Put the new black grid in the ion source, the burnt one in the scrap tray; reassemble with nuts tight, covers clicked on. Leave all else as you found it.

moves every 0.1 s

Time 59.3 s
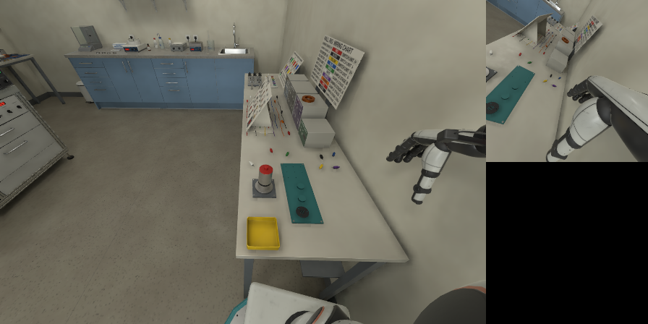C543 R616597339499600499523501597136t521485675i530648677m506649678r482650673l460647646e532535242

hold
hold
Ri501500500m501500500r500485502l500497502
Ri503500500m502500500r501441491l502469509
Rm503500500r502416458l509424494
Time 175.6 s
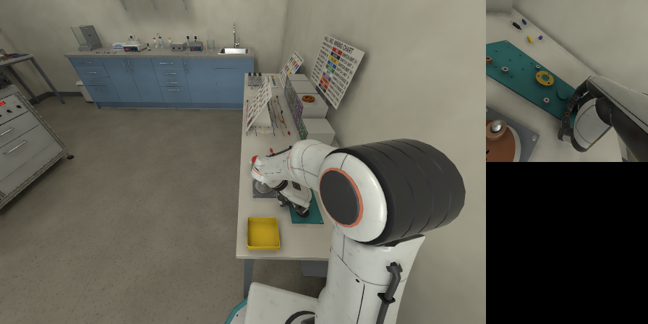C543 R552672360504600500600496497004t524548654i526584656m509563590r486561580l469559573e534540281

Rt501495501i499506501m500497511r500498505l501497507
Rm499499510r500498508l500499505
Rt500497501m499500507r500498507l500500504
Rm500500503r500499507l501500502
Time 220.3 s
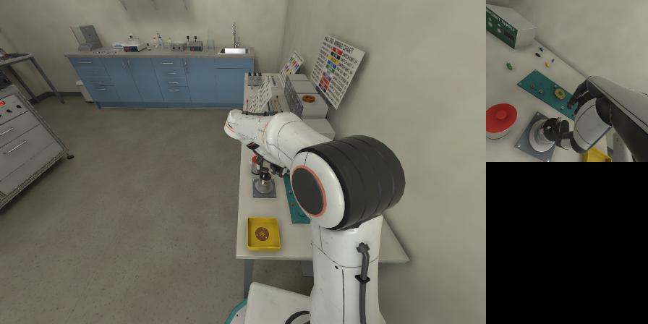C543 R530641382504600500600496497018t524539655i524594657m509562605r486557594l470555585e527543287

R518493481t500501500
R523498475
R526510472
R525523472
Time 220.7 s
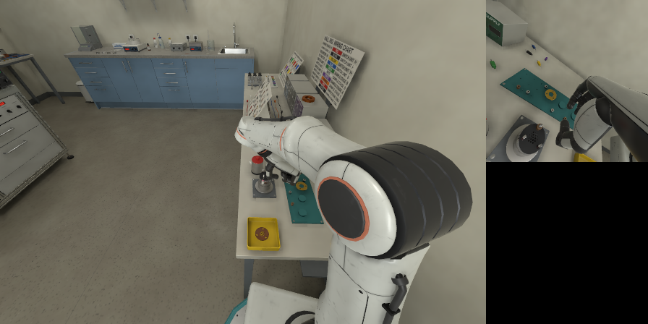C543 R540643372504600500600496498017t524540655i524594657m509562605r486557594l470555585e532539278

R524535474
R522541476
R518540480
R514534484
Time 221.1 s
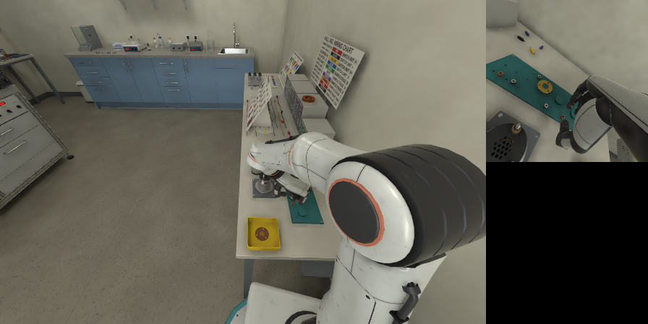C543 R548660363504600500600496497017t524540655i524594657m509562605r486557594l470555585e534538276

R511526488
R508518492
R504508496
hold
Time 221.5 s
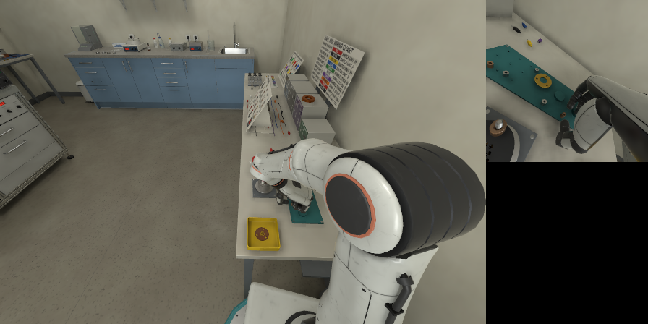C543 R551667360504600500600496497017t524540655i524594657m509562605r486557594l470555585e534539278

hold
hold
hold
R502505500t500504500i500495500
R504511500
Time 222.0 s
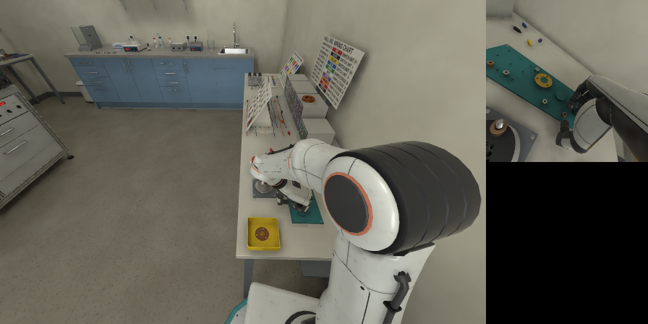C543 R551669360504600500600496497014t524541655i524592657m509562605r486557594l470555585e534539278

R503511500t500504500i501495500
R501507500i501494500
Rt500502500
Rt500502500i500495500
